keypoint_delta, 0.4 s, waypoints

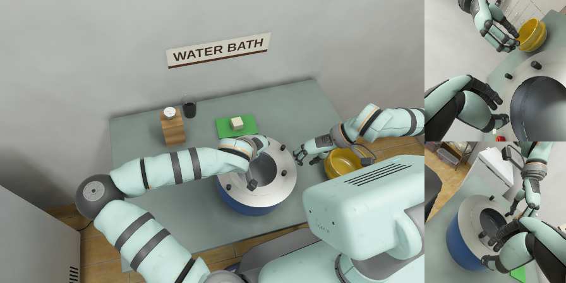R 277 696 358, -1 100 -3, -100 -1 6, 17, tips 13 25 105, 18 54 105, 3 54 105. L 130 697 388, -3 97 26, -76 14 -63, 17, tips 13 -25 104, 18 -54 105, 3 -55 105. Base. Camera 870, 1 85 52, 100 -1 0

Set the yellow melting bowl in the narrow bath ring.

R650514520496498551496498539t500500500i500500500m500500500 L667517499483496507498500502t500500500i500500500m500500500 B500500500
